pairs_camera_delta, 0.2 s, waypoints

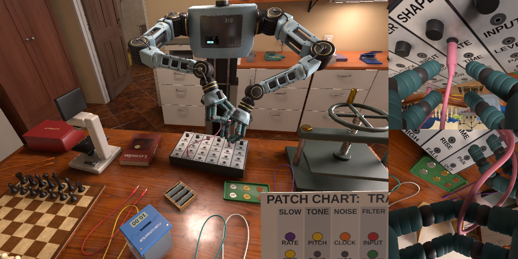R 117 -23 808, 37 93 6, 81 -35 46, 0, tips 19 -3 109, 19 6 109, -19 4 110, -19 -5 109. L 148 36 904, -46 87 15, 58 43 -69, 24, tips 18 20 131, 19 -20 131, -19 -20 131, -19 20 131. Base. Camera 1402, -5 -83 -56

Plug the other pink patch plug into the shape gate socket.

R: position x=+0 y=-1 z=+0 rotation rx=+0.2 ry=+0.7 rz=+0.5 thumb thumb_x=+0 thumb_y=+14 thumb_z=-13 index index_x=+0 index_y=-19 index_z=-19 middle middle_x=+0 middle_y=-20 middle_z=-21 ring ring_x=+0 ring_y=+20 ring_z=-21 | L: position x=+0 y=-1 z=-1 rotation rx=-1.2 ry=-1.0 rz=+0.6 grip=-10 thumb thumb_x=+0 thumb_y=-4 thumb_z=+0 index index_x=+0 index_y=+6 index_z=+0 middle middle_x=+0 middle_y=+8 middle_z=+0 ring ring_x=+0 ring_y=-8 ring_z=+0 | base forward=+0 left=+0 turn_left=+0.1
